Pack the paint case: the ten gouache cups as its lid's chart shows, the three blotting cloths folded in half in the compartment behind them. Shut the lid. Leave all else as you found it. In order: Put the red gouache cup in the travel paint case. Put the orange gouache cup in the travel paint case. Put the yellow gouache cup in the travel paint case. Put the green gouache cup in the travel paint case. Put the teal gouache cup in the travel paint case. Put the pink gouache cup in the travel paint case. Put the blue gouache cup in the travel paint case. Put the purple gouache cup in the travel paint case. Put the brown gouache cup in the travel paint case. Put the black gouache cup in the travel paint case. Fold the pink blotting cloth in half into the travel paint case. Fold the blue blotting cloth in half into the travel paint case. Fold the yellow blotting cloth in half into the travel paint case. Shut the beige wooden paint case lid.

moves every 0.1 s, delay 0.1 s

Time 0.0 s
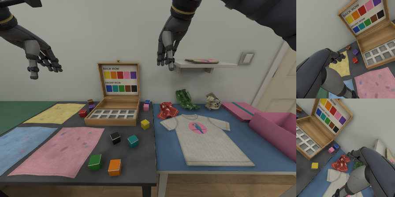C526 R513511341500600500483500598096t515488623i521606624m504606625r487607622l472604602e583502291 L411517339500600500517500402096t515512623i521394624m504394625r487393622l472396602e382517260 E490526

hold
E510504
E536514
E569527
E597539
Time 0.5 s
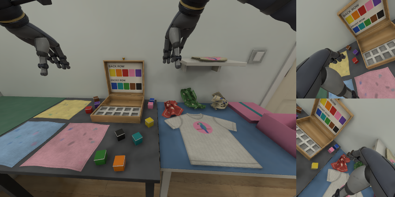C528 R522511340500600500490500600096t515488623i521606624m504606625r487607622l472604602e588501284 L420516346500600500510500400096t515512623i521394624m504394625r487393622l472396602e385516269 E494528

E609544
E602541
E575530
hold
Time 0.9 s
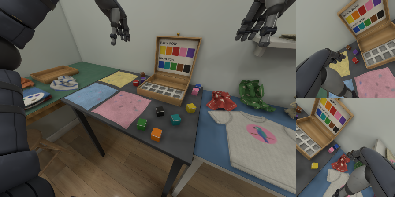C538 R567507320500600500534500594096t515488623i521606624m504606625r487607622l472604602e603498241 L477512369500600500466500406096t515512623i521394624m504394625r487393622l472396602e413512314 E519538

hold
hold
hold
hold
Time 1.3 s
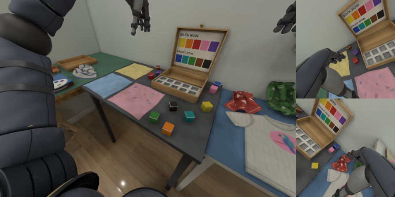C540 R576506313500600500543500590096t515488623i521606624m504606625r487607622l472604602e604497231 L491512370500600500457500410096t515512623i521394624m504394625r487393622l472396602e422511322 E525540

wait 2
R500499500
R500498500
R500496500e500496500 Le498498501
R500493500e501493500 Le496497501
R500491499e501491500 Le495496501
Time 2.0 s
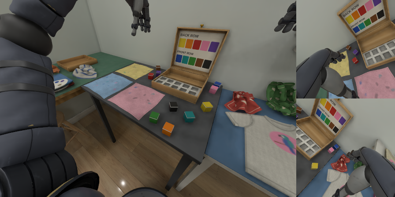C540 R576506313500600500543500590096t515488623i521606624m504606625r487607622l472604602e604497231 L491513370500600500457500410096t515512623i521394624m504394625r487393622l472396602e421512322 E525540

R500490499e500490499 Le494495501
R500488500e500487499 L500501500e494494502
R500486500e500485500 Le493493502
R500484500e500484500 Le492492502
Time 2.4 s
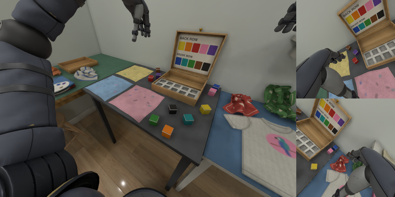C540 R576506313500600500543500590096t515488623i521606624m504606625r487607622l472604602e604497231 L491518370500600500457500410096t515512623i521394624m504394625r487393622l472396602e420515323 E525540

R500483500e500483500 Le492492502
R500482500e500481500 Le492491502
R500480500e500480500 Le492490502
R499479500e500480500 Le492489501
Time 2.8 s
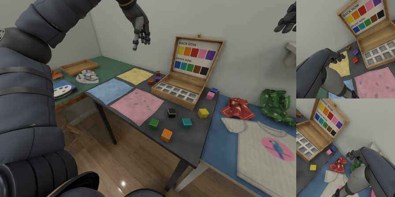C540 R576506313500600500543500590096t515488623i521606624m504606625r487607622l472604602e604498231 L491526370500600500457500410096t515512623i521394624m504394625r487393622l472396602e416519324 E525540

R500479500e500480500 Le492489501
R500478499e500479500 Le493490501
R500477499e499479500 Le493489501
R500477500e499479501 Le493489501
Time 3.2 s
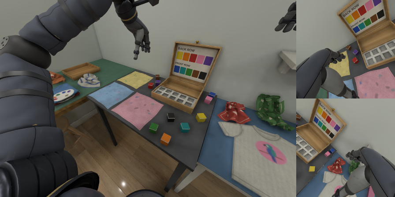C540 R576505313500600500543500590096t515488623i521606624m504606625r487607622l472604602e604498231 L491535370500600500457500410096t515512623i521394624m504394625r487393622l472396602e413523324 E525540

R500478500e499479501 Le493489501
R500479500e499479500 Le493489501
R500479500e499479500 Le494489500
R500480500e500480500 Le494488500
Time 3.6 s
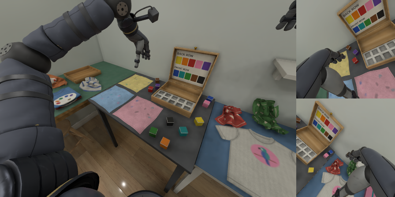C540 R576504313500600500543500590096t515488623i521606624m504606625r487607622l472604602e603496231 L491545370500600500457500410096t515512623i521394624m504394625r487393622l472396602e410527325 E525540

R500481500e501480500 Le495488500
R500481500e501480500 Le495488500
R500482499e502481499 Le495488500
R500484499e503481499 Le495488500
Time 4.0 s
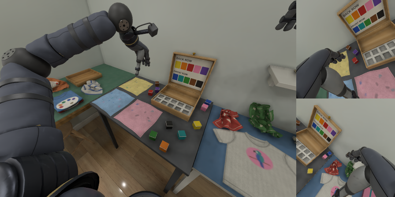C540 R576505313500600500543500590096t515488623i521606624m504606625r487607622l472604602e603497231 L491552370500600500457500410096t515512623i521394624m504394625r487393622l472396602e408531325 E525540

R500486500e502484499 Le496489500
R500488500e500487500 Le497492500
R500490500e500490500 Le498494500
R500491500e500491500 L500499500
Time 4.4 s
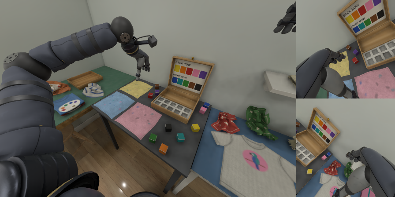C540 R576506313500600500543500590096t515488623i521606624m504606625r487607622l472604602e604497231 L491559370500600500457500410096t515512623i521394624m504394625r487393622l472396602e406533325 E525540

R500493500e500494500
R500495500e500496500
hold
hold
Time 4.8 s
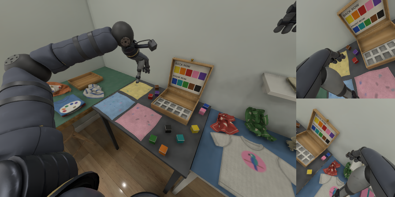C540 R576506313500600500543500590096t515488623i521606624m504606625r487607622l472604602e604497231 L491562370500600500457500410096t515512623i521394624m504394625r487393622l472396602e406534325 E525540

hold
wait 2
Li501500500r500505501
Lm501500500r500528499l501515506
Li502500500m502500500r501560478l505546502
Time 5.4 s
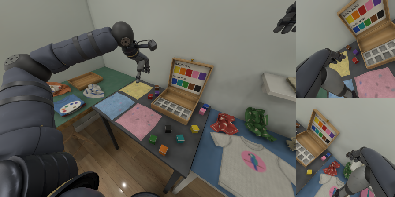C540 R576506313500600500543500590096t515488623i521606624m504606625r487607622l472604602e604497231 L491562370500600500457500410096t515512623i522395624m504394625r487403623l472399604e406534325 E525540

Lr502558452l507563477
Lr504532448l506546454
L500499499r502507468l503517460
Lr500500489l501501482
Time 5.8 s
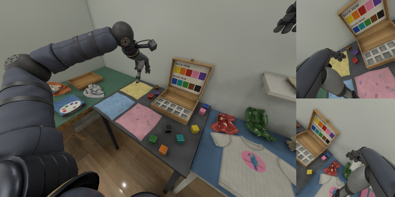C540 R576506313500600500543500590096t515488623i521606624m504606625r487607622l472604602e604497231 L491562370500600500457500410096t515512623i523394624m506394625r490460569l479462567e406534325 E525540

Ll500498495
L500501502t500499500m500501500r500500499l500499497
L501504505l500499497
L503509510t500499500i500503501l501500498
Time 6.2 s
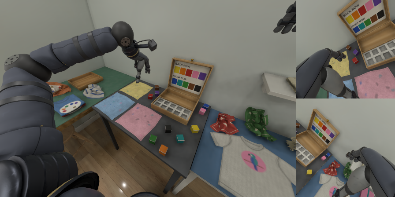C540 R576506313500600500543500590096t515488623i521606624m504606625r487607622l472604602e604497231 L491562371500600500457500410096t515512623i523394624m506394625r490460567l478461561e406534325 E525540

L505516518500499500500t500498501m500503500
L506523525500498500500t500495501i501505501m500505500
L507527531500498500500m500505500
L507530534500498500500t500488502i500505501r500500499l500500499
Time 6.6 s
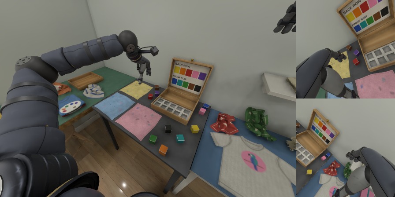C540 R576506313500600500543500590096t515488623i521606624m504606625r487607622l472604602e604497231 L494570379500600500459500409094t515508624i524399626m506398625r490460566l479461560e409536327 E525540

L508530535t500498500i500501500r500499500
L508530535501498500500t500496500i500504500m500505500r500499500e518508510
L508530535r500500501e519509510
L508530534501498499500t500496500i500503500m500505500e521512511
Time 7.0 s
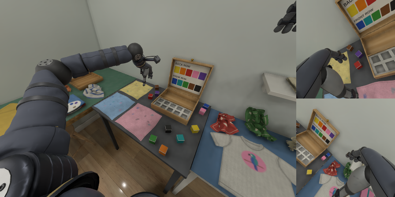C540 R576506313500600500543500590096t515488623i521606624m504606625r487607622l472604602e604497231 L498584397500600500461499408082t515501625i524404626m506404625r490459566l479461559e419541333 E525540

L508531534t500496500i500503500m500505500e522512510
L508530535501498500500t500496500i500509500m501505500
L508530535501498500500t500496500i500503500m501505500r500500499
L508532533500498500500t500496500i500503500m500505500
